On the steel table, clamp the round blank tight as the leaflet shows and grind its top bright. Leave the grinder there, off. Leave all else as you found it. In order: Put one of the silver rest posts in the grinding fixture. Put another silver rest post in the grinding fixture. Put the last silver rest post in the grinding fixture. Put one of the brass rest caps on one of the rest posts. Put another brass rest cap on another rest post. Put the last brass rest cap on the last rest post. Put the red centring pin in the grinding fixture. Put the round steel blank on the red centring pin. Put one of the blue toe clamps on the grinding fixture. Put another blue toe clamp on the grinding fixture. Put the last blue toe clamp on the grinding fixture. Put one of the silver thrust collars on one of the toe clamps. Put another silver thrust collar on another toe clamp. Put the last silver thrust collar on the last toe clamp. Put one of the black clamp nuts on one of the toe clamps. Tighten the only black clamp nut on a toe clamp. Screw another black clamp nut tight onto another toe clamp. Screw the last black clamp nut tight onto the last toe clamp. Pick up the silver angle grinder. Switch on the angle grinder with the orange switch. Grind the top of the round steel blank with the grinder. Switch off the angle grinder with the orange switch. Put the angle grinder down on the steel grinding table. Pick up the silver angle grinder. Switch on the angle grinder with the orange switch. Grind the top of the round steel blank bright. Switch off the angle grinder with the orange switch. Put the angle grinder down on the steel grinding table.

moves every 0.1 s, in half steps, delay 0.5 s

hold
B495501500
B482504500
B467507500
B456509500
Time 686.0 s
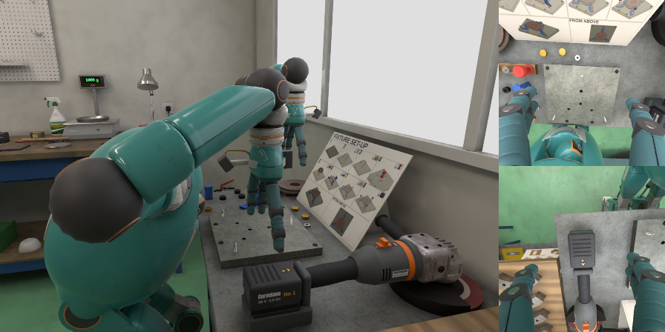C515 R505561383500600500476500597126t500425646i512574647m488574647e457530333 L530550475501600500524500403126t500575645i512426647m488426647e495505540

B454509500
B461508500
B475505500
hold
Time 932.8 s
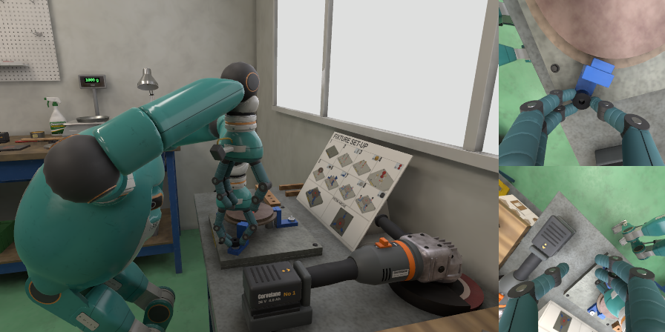C515 R494558401500600500413500550037t500472645i512527646m488527646e441527355 L488597435500600500597500477016t500519645i512484646m488489645e476533508

L507498507499540499500
hold
L510498507501504499500i500525489m500504498
hold
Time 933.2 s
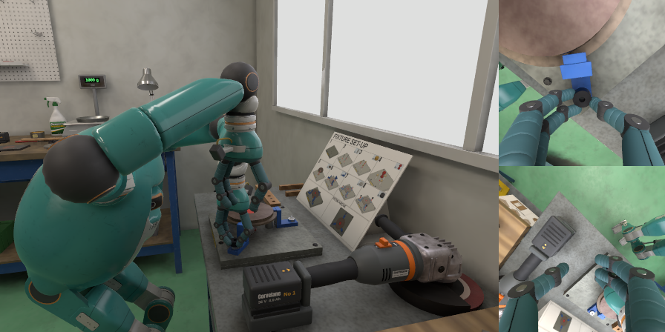C515 R494558401500600500413500550037t500472645i512527646m488527646e441527355 L488597435499600500579501439014t500518644i512483647m488493644e476535508

hold
Lt500489496i500513495m500502499
Lt500501500i500501500m500501500
Lt500502500i500499500m500498500
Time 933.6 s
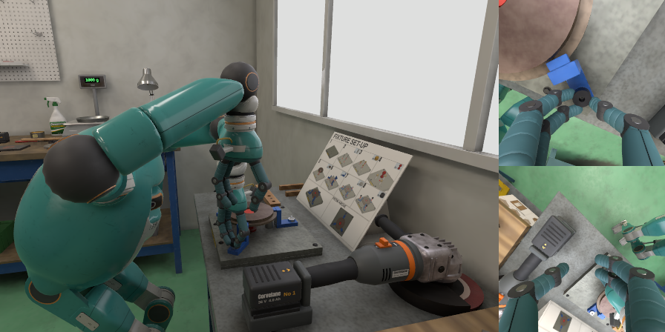C515 R494558401500600500413500550037t500472645i512527646m488527646e441527355 L487597435499600500563500422013t500518644i512482647m488494644e476536508

Lt500502500i500498500m500497500
Lt500503500i500497500m500496500
hold
Lm500498500
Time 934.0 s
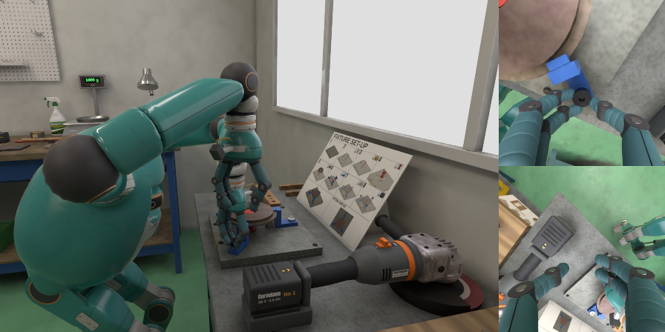C515 R494558401500600500413500550037t500472645i512527646m488527646e441527355 L487597435499600500563500422014t500519644i512481647m488494644e476535508

Lm500500499
L504496502t500498500
L504486502t500497500m500502499
L503468506m500504499
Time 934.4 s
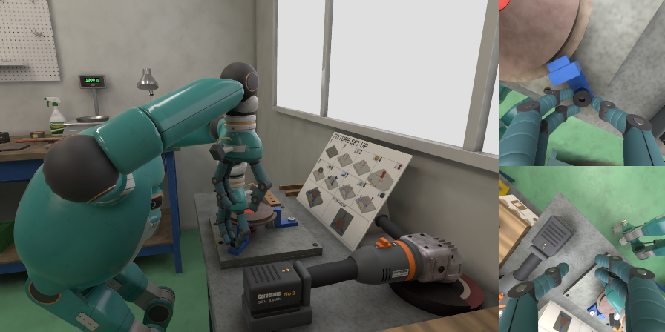C515 R494558401500600500413500550037t500472645i512527646m488527646e441527355 L488597435500600500563500422022t500523645i512479647m488488645e476535509

L503448511m500505498
L499438531500498500500t500505500i500495499m500490500
L498434559500496500500t500507501m500486502
L498438582500494500500i500496500m500486503
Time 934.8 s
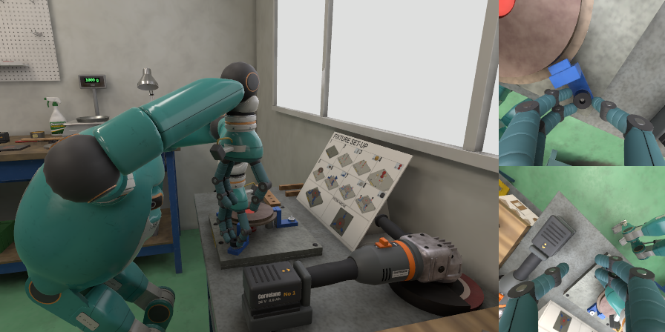C515 R494558401500600500413500550037t500472645i512527646m488527646e441527355 L488596435500600500563500422023t500522645i512478647m488486645e476535509

L499448600501492501500m500492502
L498464612501492501500t500502500m500496501e511470608
L498480617501490501500e507482618
L497492622501490501500t500501500e500490622
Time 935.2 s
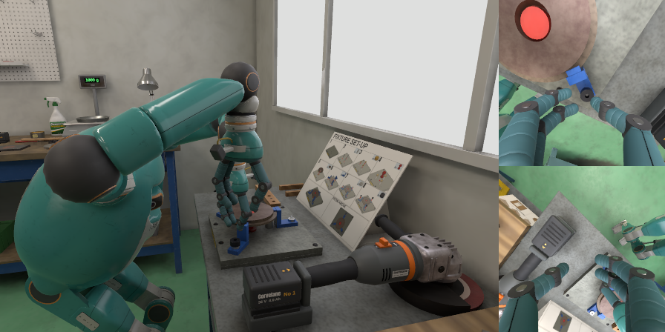C515 R494558401500600500413500550037t500472645i512527646m488527646e441527355 L488585441500600500564500423025t500523645i512476647m488485644e477530512

L498500623501490501500m500499500
L498502623501492501500
L497500624501492501500
L497500624501490501500
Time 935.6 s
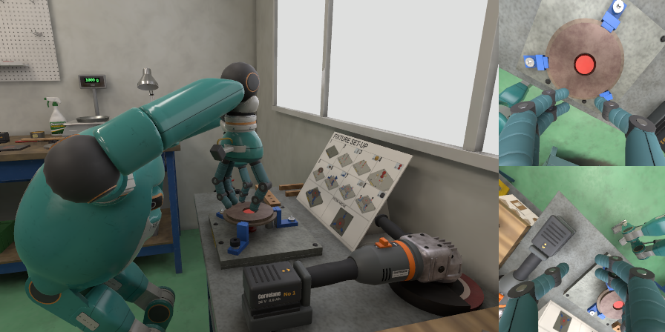C515 R494558401500600500413500550037t500472645i512527646m488527646e441527355 L488575463501600500568499427037t500527645i512473647m488474646e480522534

L498500623501490501500
L498500623501492501500e442506610
L498502623501492501500e434506602
L498502623501490501500e427510594
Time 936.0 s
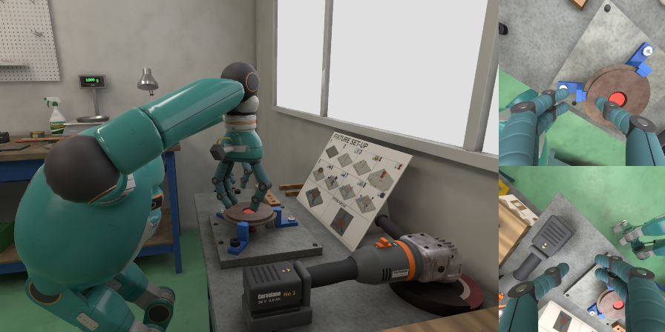C515 R494558401500600500413500550037t500472645i512527646m488527646e441527355 L487574490501600500573499431038t500528645i512473647m488473646e478521560

L498504620501490501500
L498512612500492500500
L497530596501494499500
L499548581503494500500
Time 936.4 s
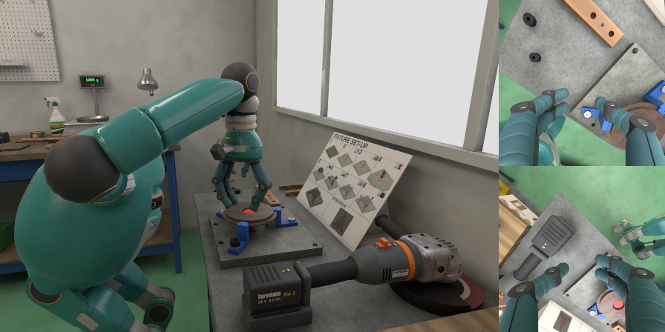C515 R494558401500600500413500550037t500472645i512527646m488527646e441527355 L486574517500600500577499437038t500528645i512473647m488473646e468523586

L500562566501494501500
L500568558500494500500
L499566557500496500500
L499554548500496500500
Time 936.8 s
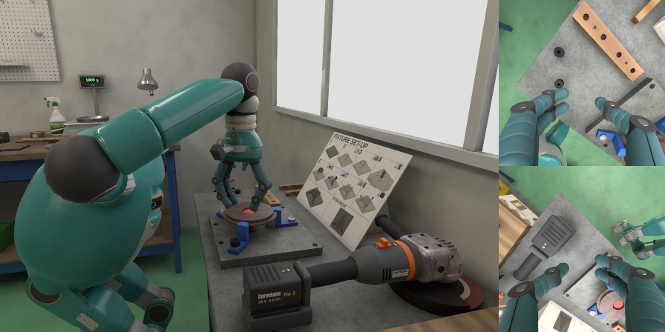C515 R494558401500600500413500550037t500472645i512527646m488527646e441527355 L485578545500600499582499443038t500528645i512473647m488473646e447528609

L501536533
L500520517501498499500
L500510506
L500504500
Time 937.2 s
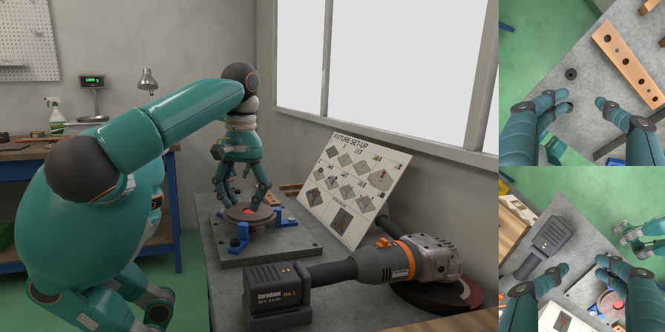C515 R494558401500600500413500550037t500472645i512527646m488527646e441527355 L485590557500600500584500446038t500528645i512473647m488473646e439532614

hold
hold
hold
L496504501
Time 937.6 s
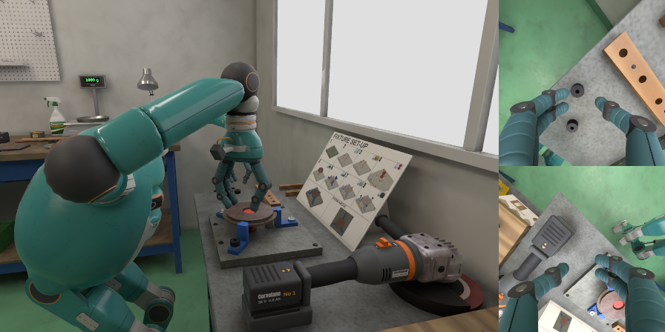C515 R494558401500600500413500550037t500472645i512527646m488527646e441527355 L485597564500600500585500447038t500528645i512473647m488473646e434534617

L493510501
L491520503
L490530504
L494538503499500501500
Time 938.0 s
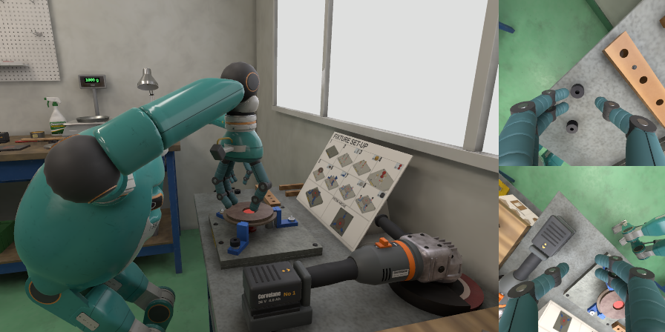C515 R494558401500600500413500550037t500472645i512527646m488527646e441527355 L485598564500600500585500447038t500528645i512473647m488473646e434534617

L499540501e503504500
L500530500
L499516499
L500508500
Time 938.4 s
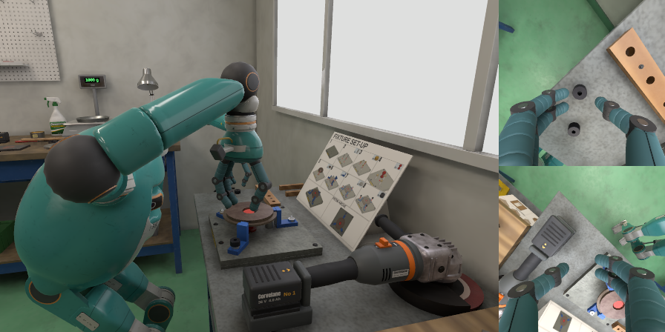C515 R494558401500600500413500550037t500472645i512527646m488527646e441527355 L483602564500600500585500447038t500528645i512473647m488473646e433535618

hold
hold
L500502500t500496500i500504500m500504500
Lt500495500i500505500m500505500
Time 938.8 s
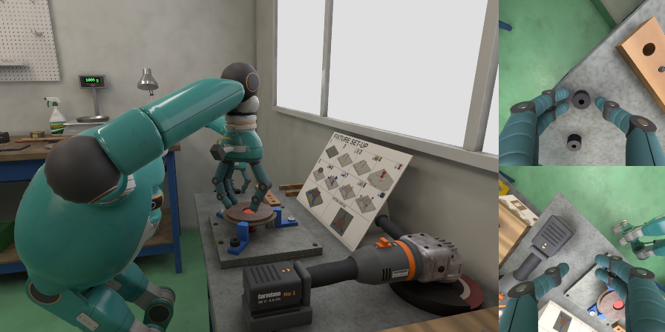C515 R494558401500600500413500550037t500472645i512527646m488527646e442527355 L483608564499600500585500447038t500528645i512473647m488473646e433536618

hold
Lt500495500i500505500m500505500
Lt500496500i500505500m500505500
Lt500496500i500505500m500505500
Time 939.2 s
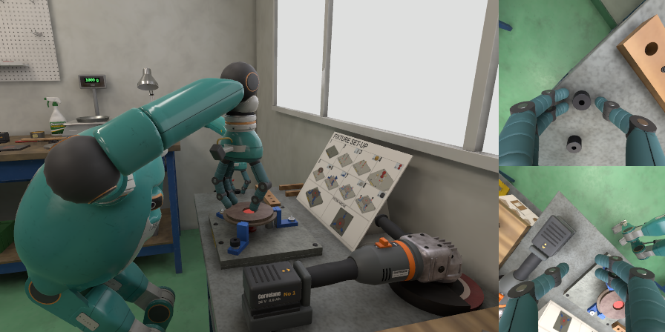C515 R494558401500600500413500550037t500472645i512527646m488527646e442527355 L483608564499600500585500447038t500528645i512473647m488473646e434536618

Lt500495500i500505500m500505500
Li500505500m500505500
Lt500501500i500505500m500499500
Lt500491497i500506498m500507498
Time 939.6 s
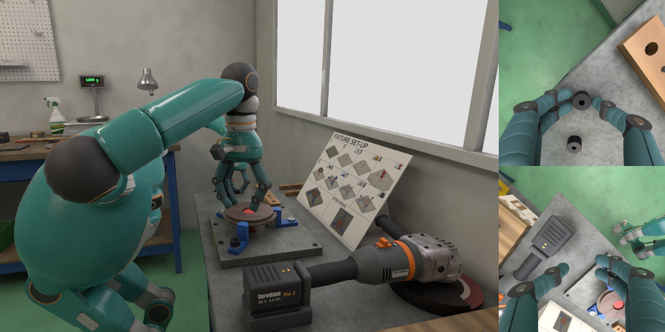C515 R494558401500600500413500550037t500472645i512527646m488527646e442527355 L483608564500600500585500447027t500522645i512478647m488479646e434536618

Lt500482492i500513495m500514495
Lt500474487i500518492m500519492
Lt500476488
Lt500476488i500519492m500519492
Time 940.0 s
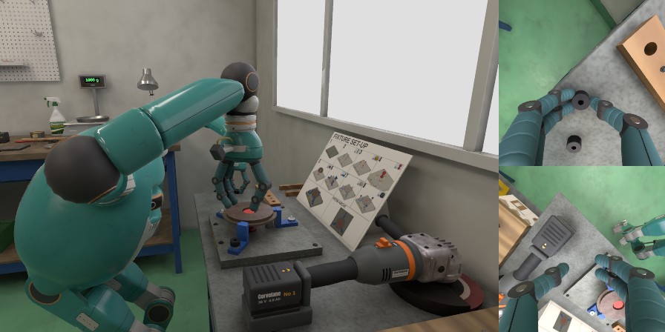C515 R494558401500600500413500550037t500472645i512527646m488527646e442527355 L483608564500600500585500447020t500519646i512482647m488483647e434536618

Lt500476489
hold
hold
hold
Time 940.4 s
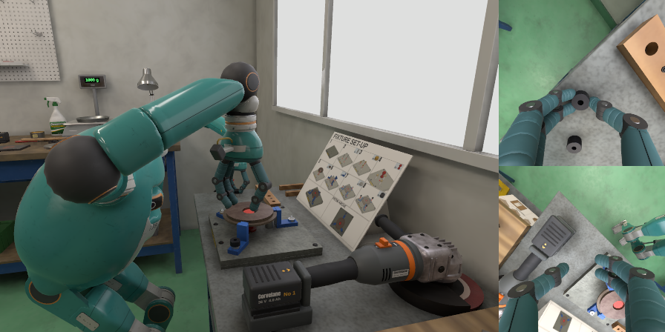C515 R494558401500600500413500550037t500472645i512527646m488527646e442527355 L483608564500600500585500447016t500517644i512483646m488484646e434536618

L500494500
L501484499
L505464490
L510444479500502500500
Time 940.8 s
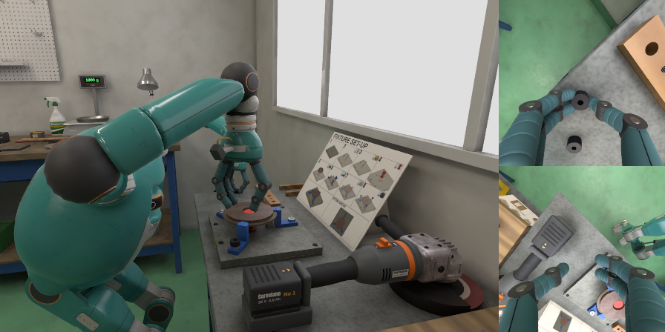C515 R494558401500600500413500550037t500472645i512527646m488527646e442527355 L483608564499600500585500447016t500517644i512483646m488484646e434536618

L519426462500504500500
L527416450500506500500
L531422437500506500500
L536436427500508500500e571478452
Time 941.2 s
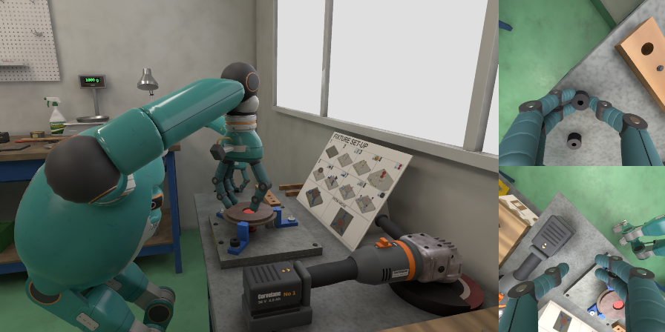C515 R494558401500600500413500550037t500472645i512527646m488527646e442527355 L483606564499600500585500447016t500517644i512483646m488484646e434536618

L540462418501508501500e579482441
L546482409500508500500e582492433
L549496404500508500500e581496423
L551498399500508500500
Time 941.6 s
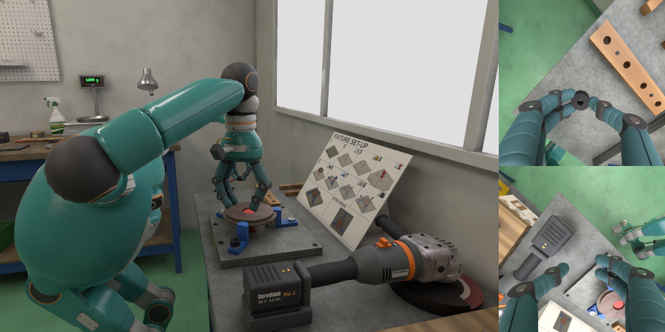C515 R494558401500600500413500550037t500472645i512527646m488527646e442527355 L489588553500600499583500444016t500517644i512483646m488484646e444532612

L549500398500508500500
L548500399499510499500
L549500401499510499500
L551500402499508499500
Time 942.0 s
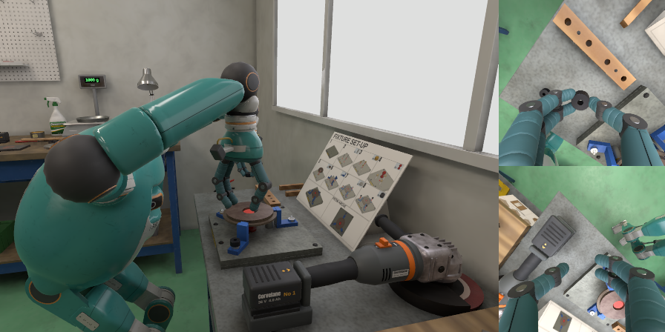C515 R494558401500600500413500550037t500472645i512527646m488527646e441527355 L497582536499600500580500439016t500517644i512483646m488484646e457530602

L549502401499508499500
L549502401500508497500
L548504405500508497500
L543508412499508499500
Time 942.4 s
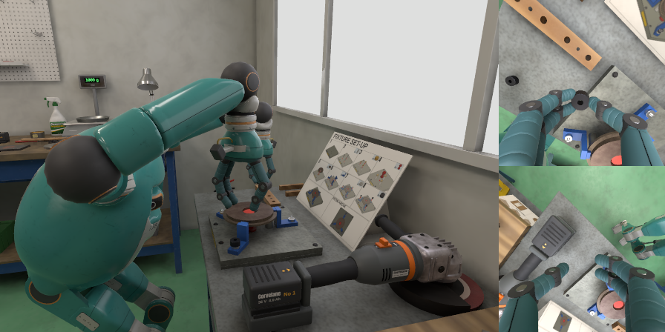C515 R494558401500600500413500550037t500472645i512527646m488527646e442527355 L510582511499600500575501434016t500517644i512483646m488484646e476530577

L540514423499508499500
L536516433499506499500
L525510451499504499500
L516504471
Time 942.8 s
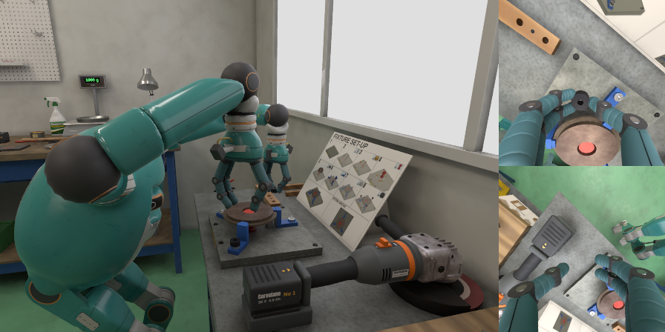C515 R494558401500600500413500550037t500472645i512527646m488527646e442527355 L519582492499600500571501430016t500517644i512483646m488484646e482531559

L510502488
L503504497
hold
hold
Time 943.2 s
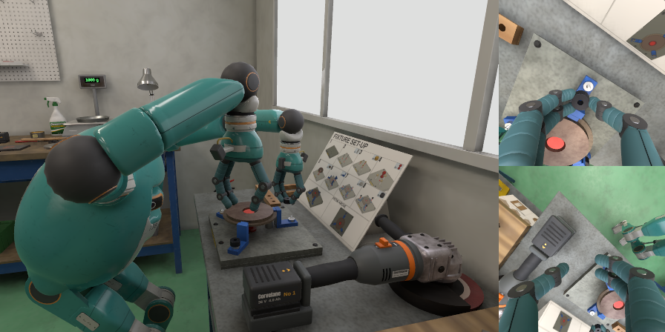C515 R494558401500600500413500550037t500472645i512527646m488527646e442527355 L528585476499600500567501426016t500517644i512483646m488484646e484534537

hold
L501510501503500500500
L503522503
L504532507504500502500
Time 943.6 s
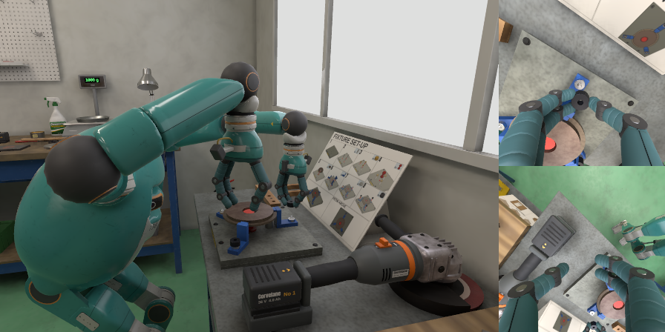C515 R494558401500600500413500550037t500472645i512527646m488527646e442527355 L529586473499600500567500426016t500517644i512483646m488484646e483535531

L504536507504500502500
L503532503503500503500t500477490i500520492
L501524501
L500516500
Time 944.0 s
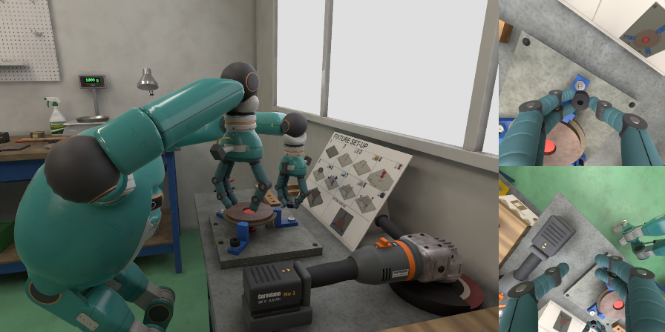C515 R494558401500600500413500550037t500472645i512527646m488527646e442527355 L529588474499600501567501426016t500517644i512483646m488484646e484536531

L499512501
L501506501
L501506501
hold
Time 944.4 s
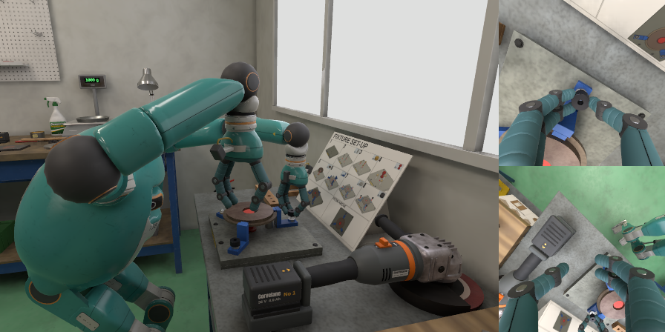C515 R494558401500600500413500550037t500472645i512527646m488527646e442527355 L530595475498600503567504426016t500517645i512483646m488484646e484539530

hold
L501506501500516500500
L500506500500532500500
L500506500500538500500
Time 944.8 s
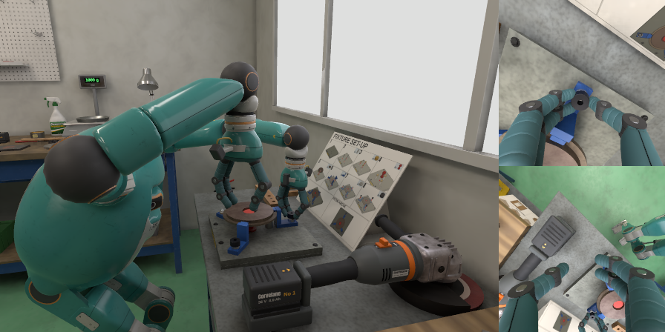C515 R494558401500600500413500550037t500472645i512527646m488527646e441527355 L530596475498600503567504426016t500517645i512483646m488484646e484540531

L500506500500538500500
L500506500500538500500
L500506500500538500500
L500506500500536500500
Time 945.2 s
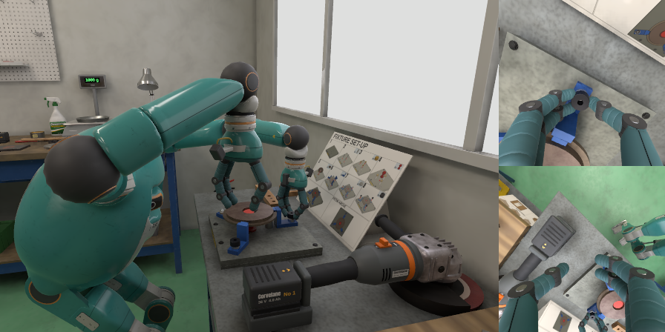C515 R494558401500600500413500550037t500472645i512527646m488527646e442527355 L530596475498600503561504421016t500517645i512483646m488484646e484540531

L500506500500534500500t500483493i500516494m500515494
L500506500500522500500t500494498i500505498m500505498
Lt500501500i500499500m500499500
Lt500502500i500498500m500498500
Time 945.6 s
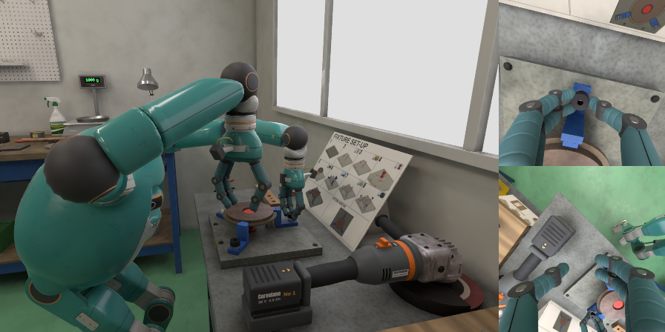C515 R494558401500600500413500550037t500472645i512527646m488527646e442527355 L530596475499600503536504407016t500517645i512483646m488484646e484540531

L503506500501502501500t500503500i500497500m500497500
Lt500503500
L500500500m500498500
Lt500501500
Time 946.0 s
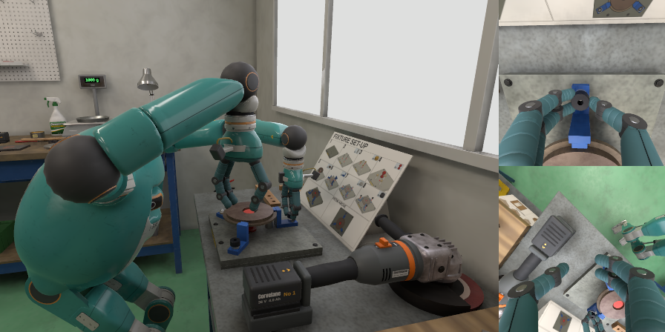C515 R494558401500600500413500550037t500472645i512527646m488527646e442527355 L530596475500600504518503402018t500518645i512482646m488483646e484541532

L503500503499502499500
L518498522497512500500m500499500
L526496539496524501500t500501500
L486498535494530500500m500499500
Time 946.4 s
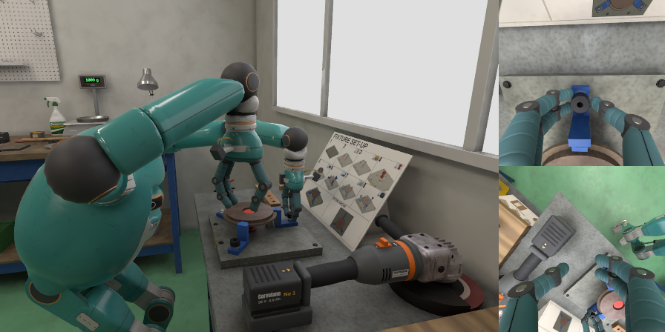C515 R494558401500600500413500550037t500472645i512527646m488527646e442527355 L530597475499600504517504402024t500521645i512479646m488480646e484541531

L442500514496528498500t500496499e504490568
L438502473500520503500t500489498e500490506
L476500440t500486497
L524502441t500495499
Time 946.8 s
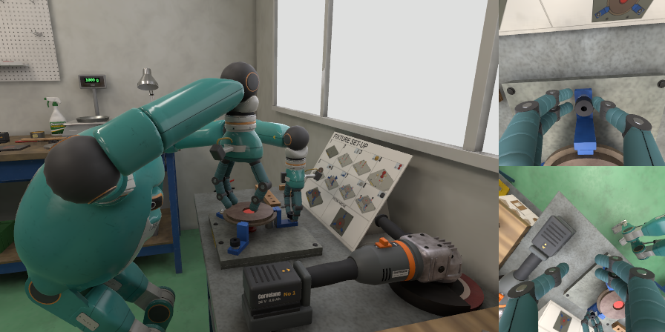C515 R494558401500600500413500550037t500472645i512527646m488527646e442527355 L532596477500600503510503401029t500525646i512479646m488479647e485541532

L564504472t500500501
L559502513t500502501i500513498
L535500555i500513497
L487502562i500504500m500511498
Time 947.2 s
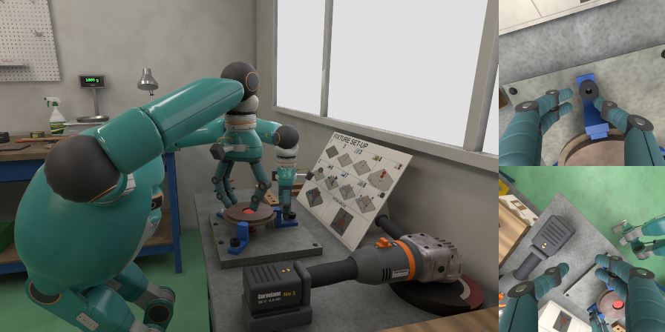C515 R493557401500600500413500550037t500472645i512527646m488527646e442527355 L524596476500600500494500400028t500524645i512479646m488478647e485540540

L442498538499500499500i500500501m500503499
L430500490i500498501
L456502451t500486497m500499500
L506500436
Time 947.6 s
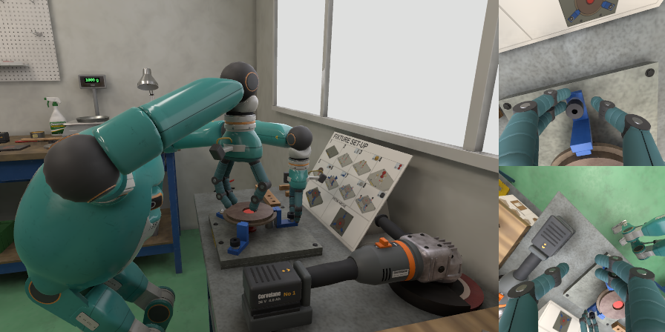C515 R494558401500600500413500550037t500472645i512527646m488527646e441527356 L534596474499600501494501400030t500522646i512477647m488473647e484541527

L552502462t500498500
L567502495t500501501i500510498
L547500538i500515497
L511502564t500501500i500507498m500512498
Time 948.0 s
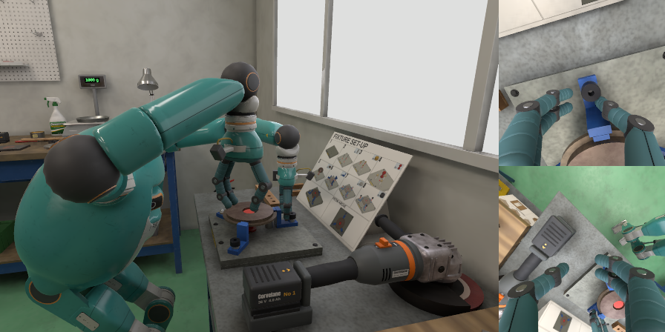C515 R493558401500600500413500550037t500472645i512527646m488527646e441527355 L525596477501600500494500400030t500526646i512479647m488479646e485540541

L460500551i500501499m500506499
L430500511i500499500m500502500
L440502466t500488497
L488498437t500489498i500499501
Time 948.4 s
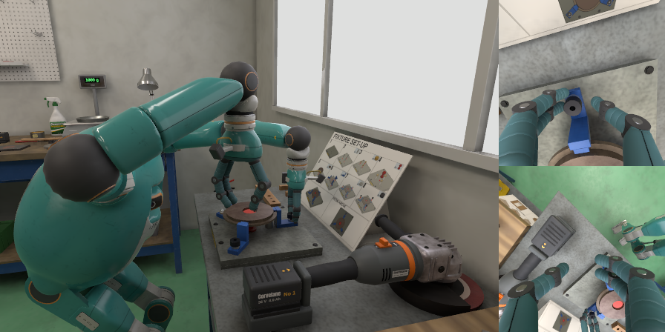C515 R493558401500600500413500550037t500472645i512527646m488527646e442527356 L533596473500600500494500400032t500522646i512476647m488470648e484541528

L535502447t500497499m500499500
L569504476t500500501
L555502520i500514497
L530500560t500501500i500511497m500511498
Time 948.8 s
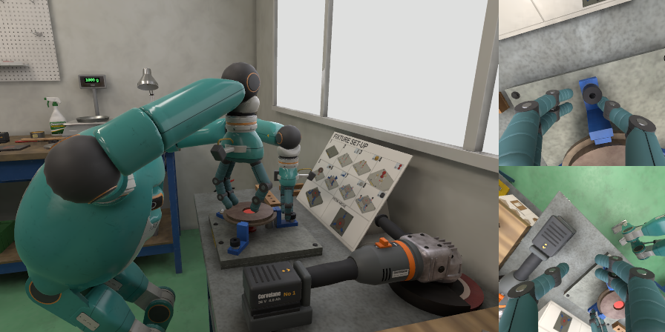C515 R494558401500600500413500550037t500472645i512527646m488527646e441527355 L525597479501600500494500400031t500527646i512479646m488479646e485540541

L479502562t500501500i500503499m500510498
L436500531m500503500
L430502481t500493498i500498501
L468500443t500486497
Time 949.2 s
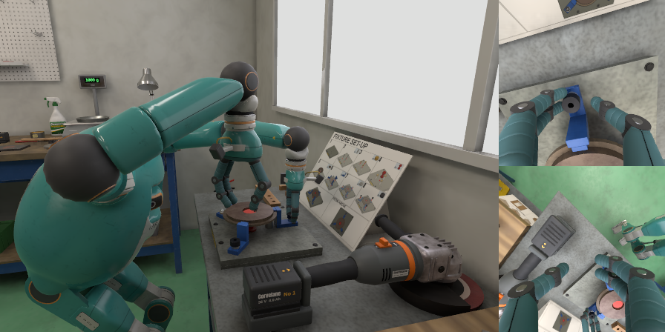C515 R493558401500600500413500550037t500472645i512527646m488527646e442527356 L532596472500600501494501400035t500522645i512474648m488467648e484541528

L519500438t500494499
L562502466t500499500
L565502507i500512498
L541500552i500514497
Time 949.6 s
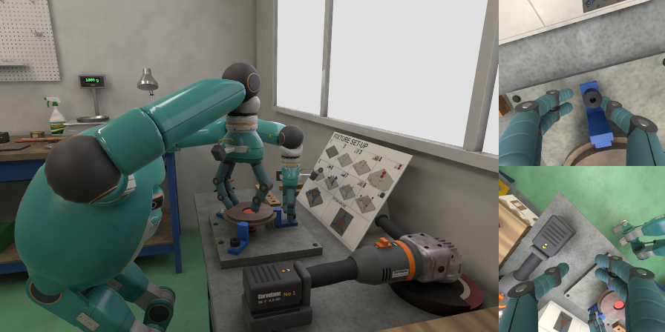C515 R494558401500600500413500550037t500472645i512527646m488527646e441527355 L525597478501600500494500400031t500527646i512479646m488479647e485540541

L494502564t500501500i500505499m500511497
L447500542i500501500m500504499
L429502495m500501500
L453502453t500486498i500499500
